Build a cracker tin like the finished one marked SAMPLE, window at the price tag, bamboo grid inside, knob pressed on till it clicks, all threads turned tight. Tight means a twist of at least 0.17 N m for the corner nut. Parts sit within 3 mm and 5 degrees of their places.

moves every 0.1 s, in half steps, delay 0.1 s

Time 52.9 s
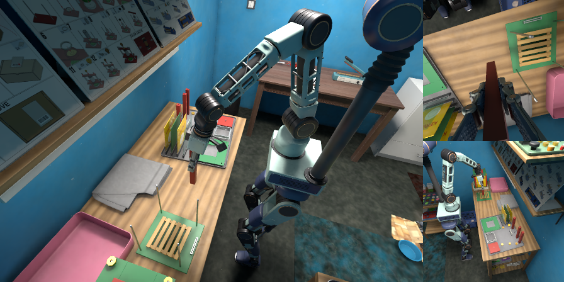C543 R492657380483598506470501405021e568542410

R486472369497502499500
R485470367
R485472367
R486472369498502501500
R484472374
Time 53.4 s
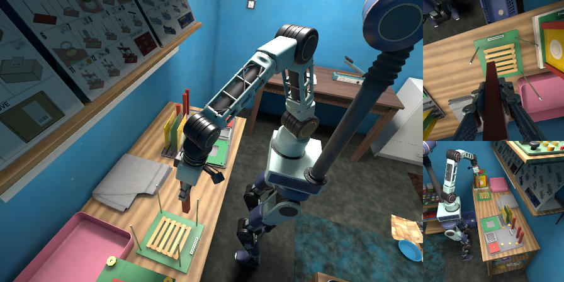C543 R488649343484599506469501405021e556551395

R486474385
R490482414
R493488449
R497492477
R497496495498502501500
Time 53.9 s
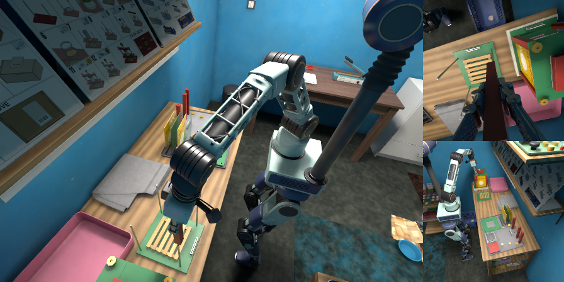C543 R485644320483598506468500405021e550560383

R500500500
hold
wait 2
R500500500
R501504502
R501508502
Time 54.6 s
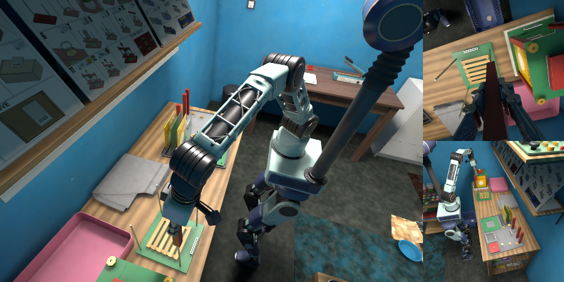C543 R485644319483598506467500406021e551559383

R501510502
R501510502
R501510502
R500510500e491504505
R502510499e491504505
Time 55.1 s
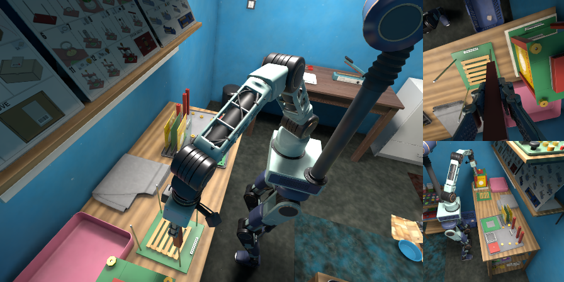C543 R485647320483598506467500406021e550560383

R500510500e496502502
R500510500
R500510500
R500508500
R500500500
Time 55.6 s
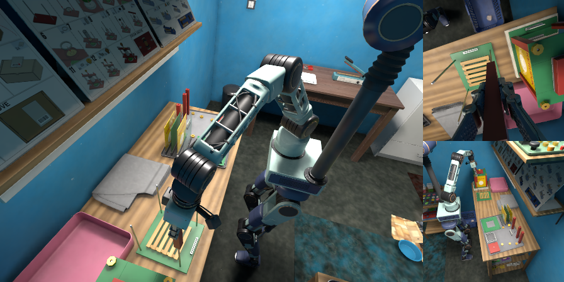C543 R485649320483598506467500406021e549560383

hold
hold
hold
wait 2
R504498500
R508498502500498504500
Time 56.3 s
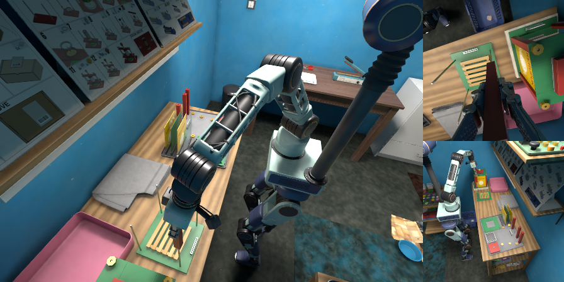C543 R485649320483598506467500406021e549560383

R513496502499498507500
R514496504498500508500
R511498503497500506500
R511500503498500505500
R508502502
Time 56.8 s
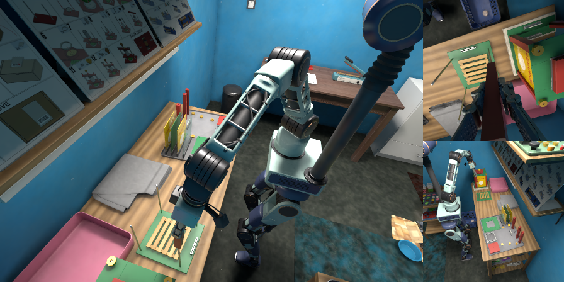C543 R488649320475597503468495405021e555555386

R503504501501500497500
R500506500502500495500
R496508497502500492500
R497506499
R500506500
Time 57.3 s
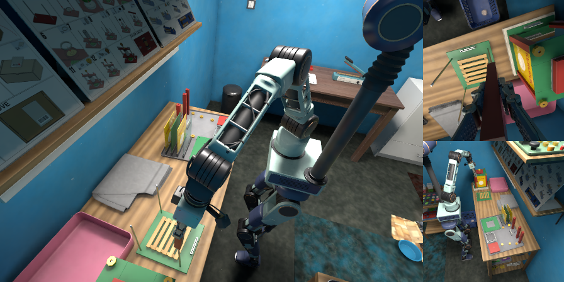C543 R487650320477597504468497405021e553557385

hold
hold
R500500500
R497510499502500495500
R494528497502500492500
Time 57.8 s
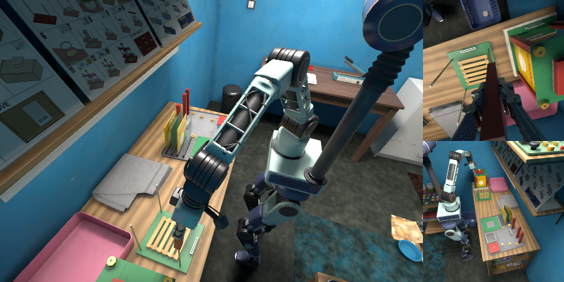C543 R487650320477597504468497405021e552557384

R492556498504500491500
R492578498503500494500
R497596499503500496500
R500610500
R501616502
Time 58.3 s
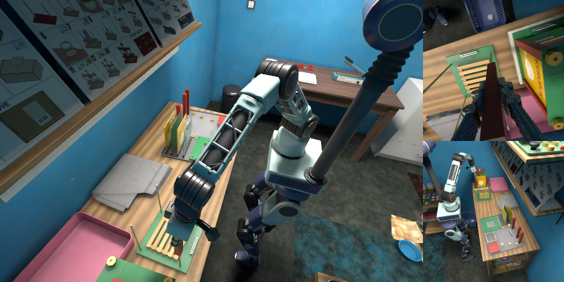C543 R485669319483598506468501405021e545567378

R503612501
R504606503
R504594503
R504564503
R501536502
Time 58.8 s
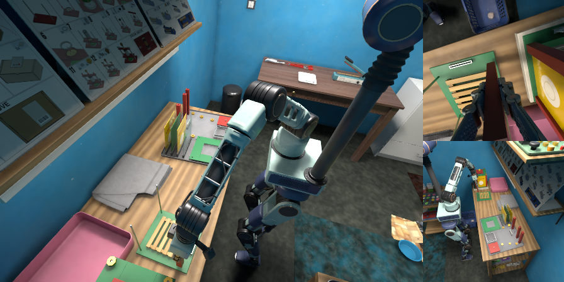C543 R485697319483598507468501405022e540577371

R501514502
R501504502
hold
hold
R501500502500502500521
hold
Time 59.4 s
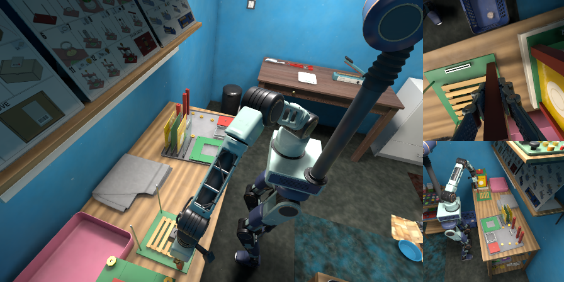C543 R485700319483598506468501405022e539579371

hold
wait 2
R500500500
hold
hold
R512486496
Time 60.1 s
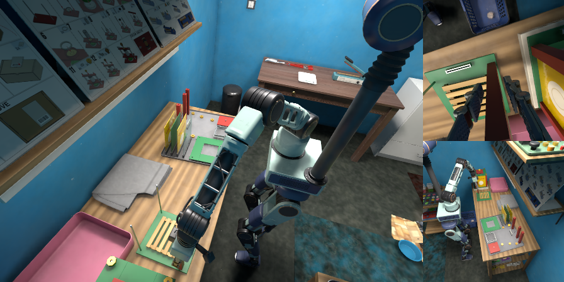C543 R486700320483598507467501405043e539578371

R525470491
R541448487500498500500e522466511
R551438493
R550450539501492497500
R545470587501486497500
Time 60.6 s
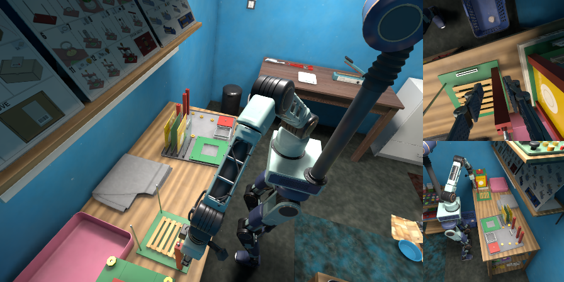C543 R497688320483598506471501404043e547567376

R537482619501486497500
R537484628503484496500
R537486628503482496500
R533488628501482497500
R527490631503482496500
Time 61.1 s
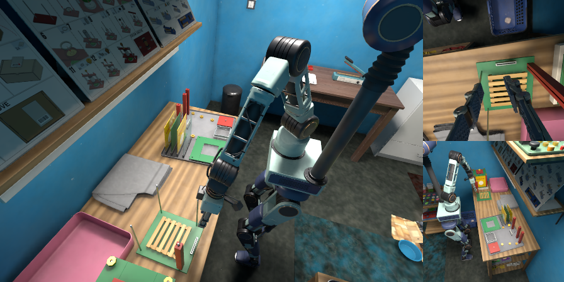C543 R507683354484599503486501401043e557550397

R521490632503480496500
R511492630503476496500
R502494631503474496500
R494496633501472497500
R489498635501470497500
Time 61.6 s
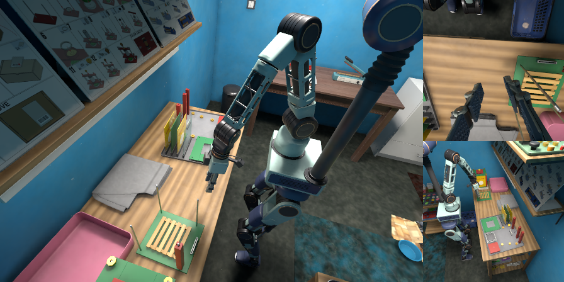C543 R510681390486599500509501400043e566542417

R486498635503470496500
R485498636504470498500
R482498635502468499500
R483498637502468499500
R484498638502468499500
